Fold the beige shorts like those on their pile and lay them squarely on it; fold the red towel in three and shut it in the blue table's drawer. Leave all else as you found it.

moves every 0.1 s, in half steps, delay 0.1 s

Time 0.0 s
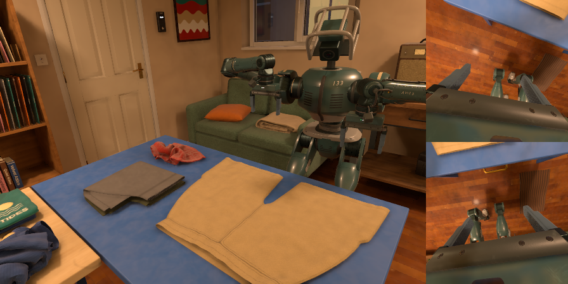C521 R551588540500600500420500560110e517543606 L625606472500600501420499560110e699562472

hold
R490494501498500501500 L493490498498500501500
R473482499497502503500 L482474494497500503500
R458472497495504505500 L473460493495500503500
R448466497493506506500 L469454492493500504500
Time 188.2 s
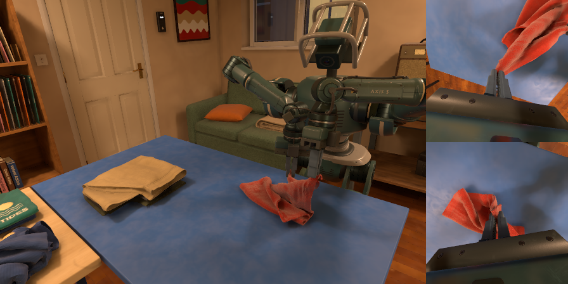C521 R556616451496600495597503477006e517533509 L558591402486598484564521573004e640543409

R475460515498474507500 L507484511499500502500
R473458515496474509500e493478537 L507484513497500503500
R473454513497474511500 L507480513495500503500
R471452514497474511500 L505478513495500503500
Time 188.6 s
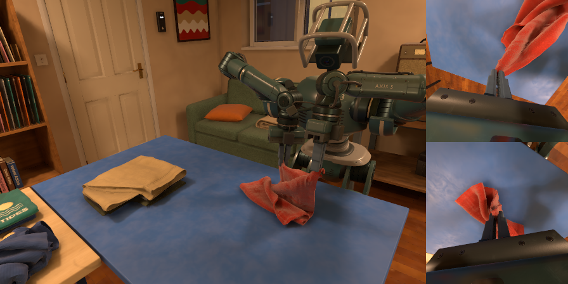C521 R551608454491599492600508497006e514529517 L560587405485597483564523573004e643542409

R468452511496474509500 L504478515495500503500
R467452509497472511500 L502476516495500503500
R467450507497472511500 L502474514497500505500
R467448507497472511500 L502474514497500505500e508482508
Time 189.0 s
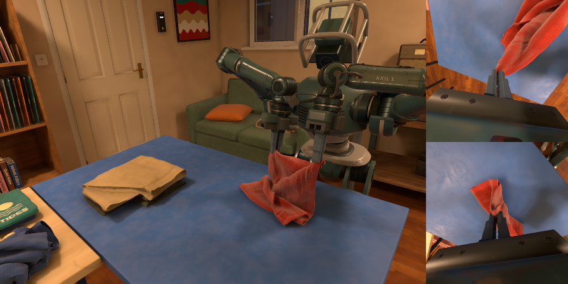C521 R545598456487598487598515514006e512526526 L561583407482596479564527572004e645540410

R465448507497472511500 L501472512495500503500
R466448505497472511500 L499470511495500503500
R466448503495474512500 L494470510495500505500
R468448502495476514500e498490533 L494470508493500506500
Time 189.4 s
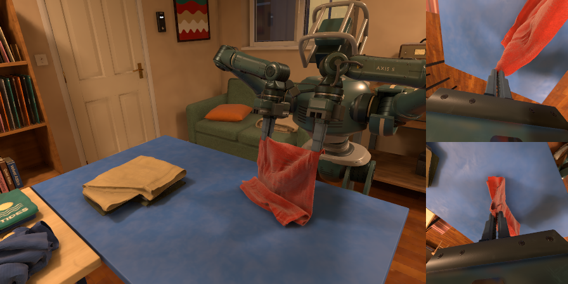C521 R536585458481596480590525536006e509525534 L561576410479595476562532571004e646536412

R466446503495482514500e502486531 L491464506491500506500
R465444501493488514495 L489460505490500509500
R464442497491490515500 L486458504490500509500
R464442495494488516500 L485458506490500509500
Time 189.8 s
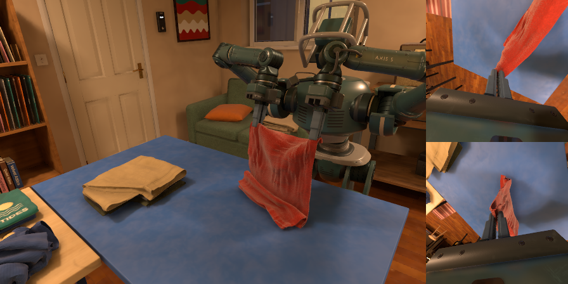C521 R529574458475593473581536547005e509523540 L559569412474592470560540569004e646533414

R462442496494488516500 L483454505488500509500
R461442494494488516500 L481452505488500511500
R461442492492490517500 L480452503490500511500e492478519
R462444489491490515500 L478454504490500509500
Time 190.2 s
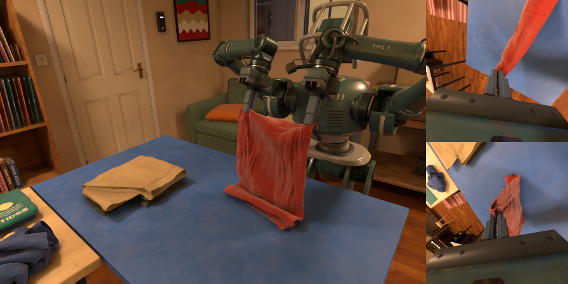C521 R520561457467588466572547552004e509522544 L556559413467587463557550565004e644529416

R462446487493488514500 L478454502490500509500
R461448485494488516500e504492509 L478454502490500509500
R463452485492488517500e504492509 L479456499488500509500
R465454484492488517500 L479460499488500509500
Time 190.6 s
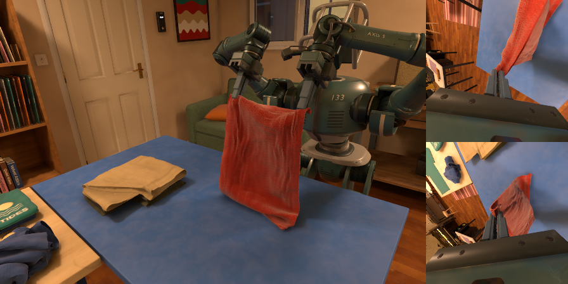C521 R513551455462583459563555554004e510521546 L551550413462582457554557562004e641525420

R464460482493490514500 L479464497490500509500
R466464480493490514500 L479468497490500509500
R468468480491492513500 L480470495490500509500
R468472480490498511500 L480472493492500508500
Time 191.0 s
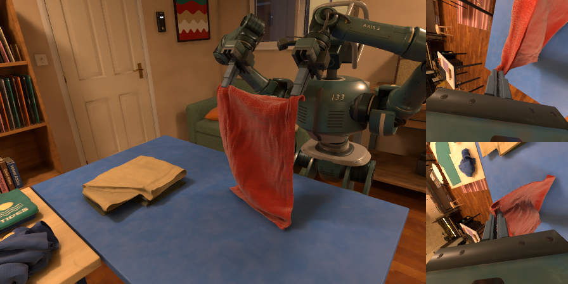C521 R505541451457576452552565556004e510521547 L547541413457576451550565557004e639522423

R467472478490500509500 L476474488492500508500
R467474478490500509500 L475476484490502509500
R467474478490500509500 L474478480490500509500
R469474475490500509500 L472478478492500508500e486494510
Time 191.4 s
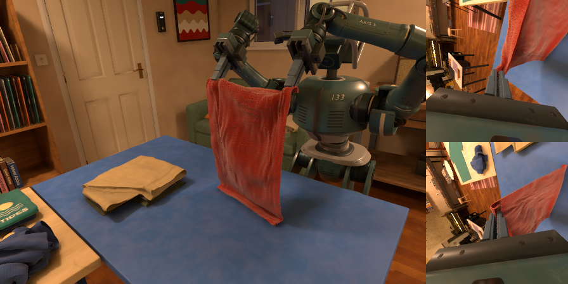C521 R497534446452569446546573552004e510521545 L541535410452569445546573551004e636521424

R469478475492500508500 L469480477492500508500
R469480475492500508500 L471478475492500508500
R470480473492500508500 L468480473491500506500
R470480473492500508500 L468482471491500506500
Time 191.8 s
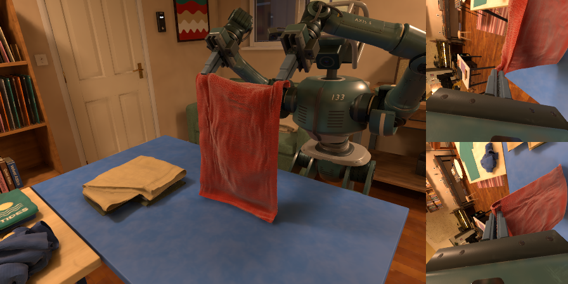C521 R490529440448563442541578547004e510522542 L535530405448562441541578547003e633521426

R471482475492500508500 L468484471492500508500
R471484475491500506500 L470484471492500508500
R473486474491498506500 L470486471493500506500
R474486474492500508500 L470488471493500506500
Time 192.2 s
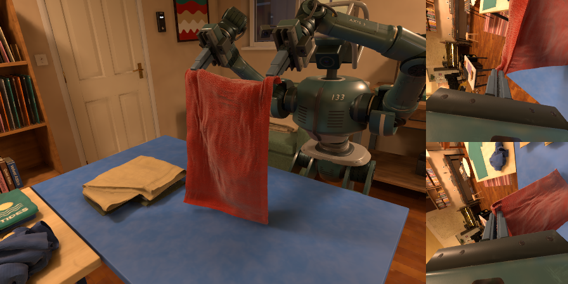C521 R483526434445557438537582543004e510522538 L528526399445556438537583542003e628522427

R474488474491500506500e506500484 L470488471493500506500
R477490475491500506500 L473488470493500506500
R477490477493500506500 L474490474493500506500
R479492476493500506500 L474490474493500506500e481504507
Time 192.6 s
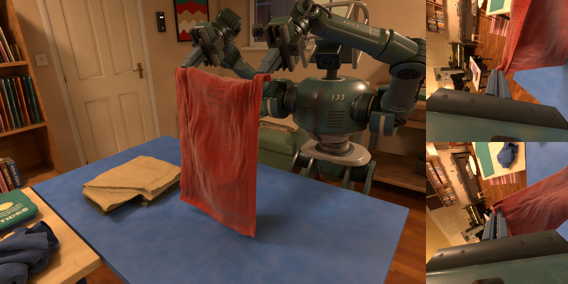C521 R478523429443551435533586538004e511523534 L521524392443551435534586538003e622524428

R480494478493500506500 L474492474495500505500e480504509
R482496480495500505500 L477494477495500505500
R489498488497500503500 L486498487
hold
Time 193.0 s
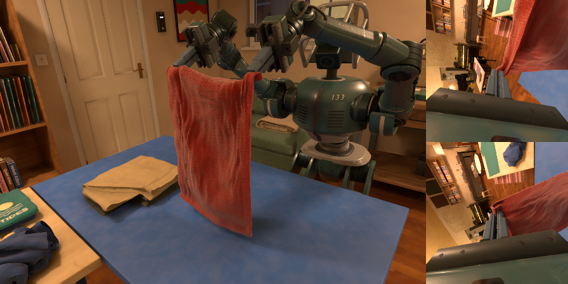C521 R473522424441546433530589535004e512524530 L516522387441546433530589535003e617525430

R500498500
hold
hold
hold
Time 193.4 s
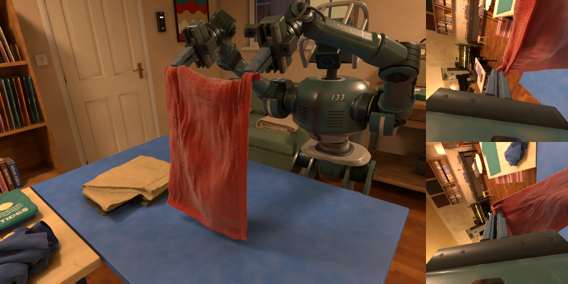C521 R473522423441545433530589534004e512524530 L515522386441545433530589534003e617526430

hold
hold
hold
hold
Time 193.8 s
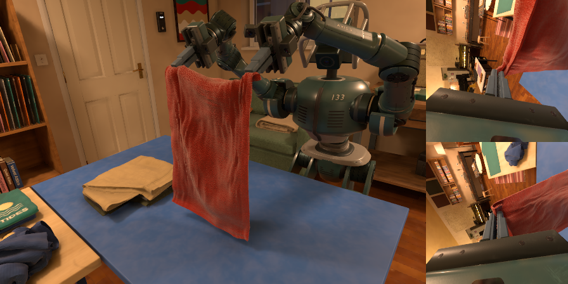C521 R473522423441546433530589534004e512524530 L516522386441545433530589534003e617526430

hold
hold
hold
hold
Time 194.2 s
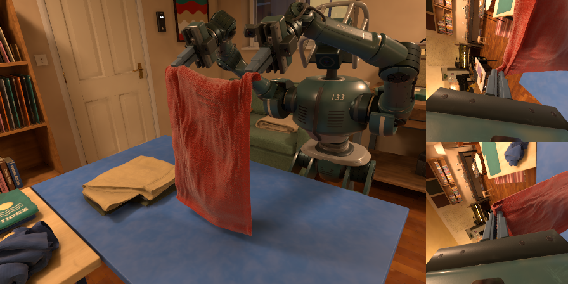C521 R473522423441546433530589534004e512524530 L516522386441545433530589534003e617526430

hold
hold
hold
hold
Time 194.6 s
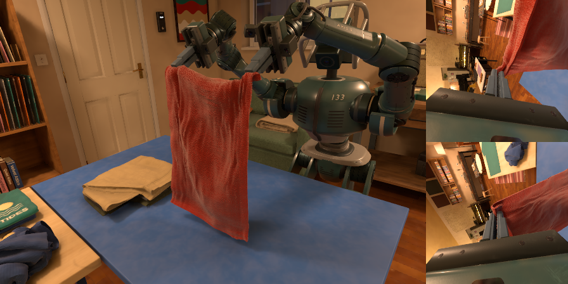C521 R473522423441546433530589534004e512524530 L516522386441545433530589534003e617526430

hold
hold
hold
hold
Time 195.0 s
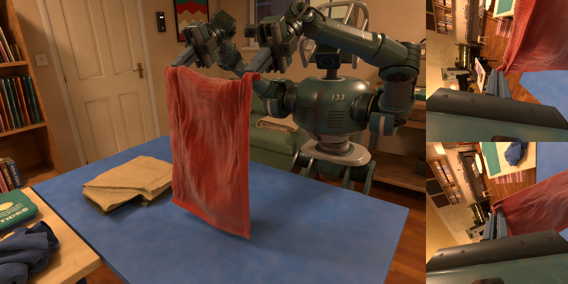C521 R473522423441546433530589534004e512524530 L516522386441545433530589534003e617526430

hold
hold
hold
hold
